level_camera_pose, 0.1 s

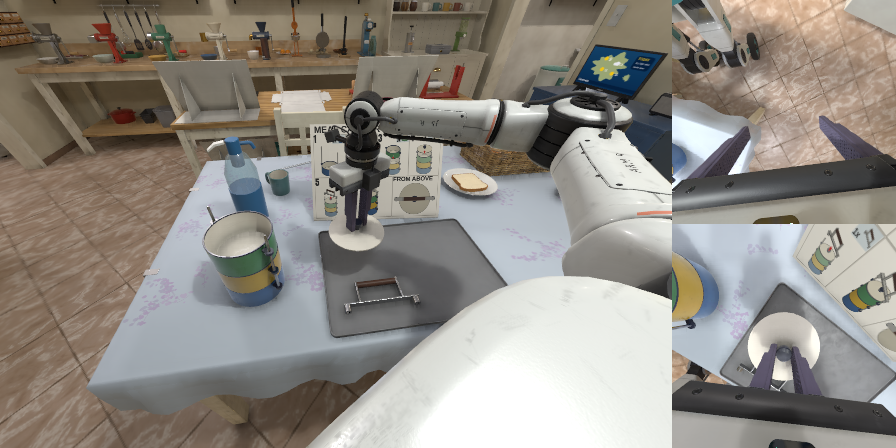R 51 399 449, 0 100 0, 81 0 59, 27. L -519 298 -62, 0 100 0, -80 0 -60, 128. Base. Head -37 42. Camera 1306, 0 67 74, 100 0 0
R513600362500600500581500559027 L370574235500600500420500440128 B500500500 E500500

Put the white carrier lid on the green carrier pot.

R505590360500600500581500559000
